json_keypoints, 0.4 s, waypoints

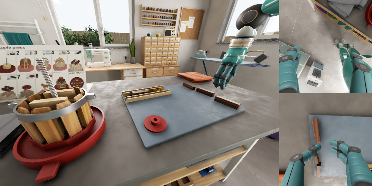R 215 -599 926, 1 0 -100, 29 96 0, 22, tips 0 -20 146, 12 19 147, -12 19 146. L 275 392 1182, 0 0 -100, 0 -100 0, 126, tips 0 75 145, 12 -74 147, -12 -74 147. Base. Head -42 26. Camera 176 -62 1072, 67 -61 -44, -67 -74 0
{"right": {"points": [213.7, -598.9, 1045.7, 209.3, -618.7, 925.7, 221.2, -578.9, 925.8], "thumb": [0.0, -19.8, 145.7], "index": [11.5, 18.8, 146.6], "middle": [-11.5, 18.9, 146.4]}, "left": {"points": [274.6, 391.1, 1301.8, 275.2, 318.5, 1181.6, 275.0, 464.6, 1182.1], "thumb": [0.0, 75.1, 145.4], "index": [11.5, -74.0, 146.6], "middle": [-11.5, -74.0, 146.6]}, "base": [0.0, 0.0, 0.000], "head": [-0.738, 0.452]}

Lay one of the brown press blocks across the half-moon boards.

{"right": {"points": [199.7, -630.6, 1016.1, 195.2, -651.2, 896.2, 206.0, -611.4, 896.0], "thumb": [0.0, -19.3, 145.6], "index": [11.5, 18.2, 146.5], "middle": [-11.5, 18.3, 146.3]}, "left": {"points": [275.2, 391.1, 1300.8, 275.4, 318.6, 1180.5, 275.3, 464.7, 1181.1]}, "base": [0.0, 0.1, 0.000], "head": [-0.737, 0.452]}
